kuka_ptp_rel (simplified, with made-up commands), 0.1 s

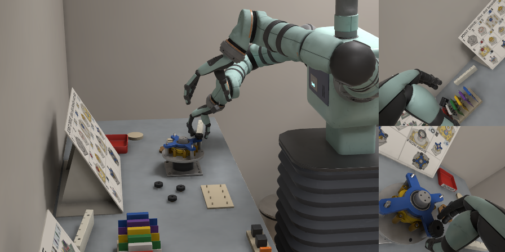R joints 38 66 -56 131 68 -120 148, 392 -280 116, 0 0 -100, 78 -62 0, 38, tips 12 14 104, 17 64 105, 4 65 105. L joints 100 88 -70 126 110 -91 91, 437 239 404, 0 0 -100, -100 0 0, 81, tips 13 10 103, 18 -89 104, 3 -90 105. Torso joints 307. Base. Camera 646 1688 859, -11 -94 -34, -99 11 0

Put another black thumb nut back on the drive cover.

R: PTP_REL {A1 0.43, A2 0.32, A3 0.38, A4 0.49, A5 1.17, A6 -0.69, A7 0.35}
R: GRIP(38.2)
R: SET_middle({middle_x 0.0, middle_y -0.1, middle_z 1.0})
